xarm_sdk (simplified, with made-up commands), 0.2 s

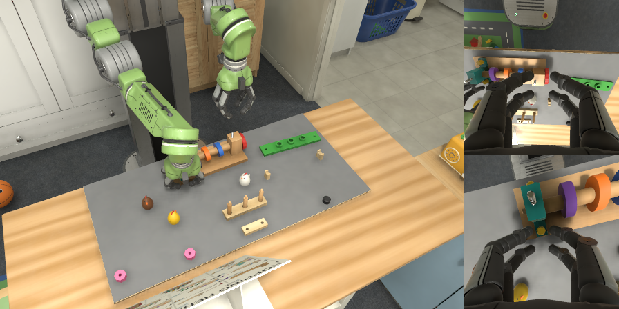R 505 -87 43, -31 7 -95, 20 98 1, 25, tips 18 -20 146, 18 20 147, -18 19 147, -18 -20 147. L 420 108 169, 0 0 -100, -2 100 0, 25, tips 18 21 147, 18 -20 147, -18 -21 146, -18 21 147. Base. Camera 1131 -249 869, -59 30 -75, 43 90 2
right.set_servo_cartesian([505.0, -87.1, 42.9, 179.6, -18.3, 168.8])
right.set_gripper_position(166)
right.move_thumb(18.4, -20.5, 146.4)
right.move_index(18.4, 20.1, 146.8)
right.move_middle(-18.4, 19.4, 146.6)
right.move_ring(-18.4, -19.5, 146.7)
left.set_servo_cartesian([420.0, 108.3, 168.9, -179.9, 0.0, -179.0])
left.set_gripper_position(167)
left.move_thumb(18.4, 20.7, 146.7)
left.move_index(18.4, -20.2, 146.7)
left.move_middle(-18.4, -20.7, 146.5)
left.move_ring(-18.4, 20.5, 146.6)
base.move(0.0, 0.0, 0.0)

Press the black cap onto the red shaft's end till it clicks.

right.set_servo_cartesian([505.1, -87.0, 52.1, 179.6, -18.3, 168.8])
right.set_gripper_position(170)
right.move_thumb(18.4, -21.1, 146.4)
right.move_index(18.4, 20.5, 146.7)
right.move_middle(-18.4, 19.9, 146.8)
right.move_ring(-18.4, -20.0, 146.8)
left.move_index(18.4, -20.3, 146.6)
left.move_middle(-18.4, -20.6, 146.4)
left.move_ring(-18.4, 20.3, 146.8)
